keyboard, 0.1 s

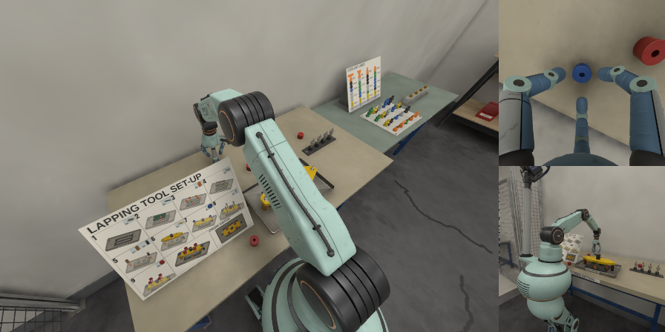R -170 644 607, 0 100 0, -71 0 -71, 50, tips 0 -33 147, 28 16 146, -29 17 146. Base. Camera 694, 0 77 64, 100 0 0

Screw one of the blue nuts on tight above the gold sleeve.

-
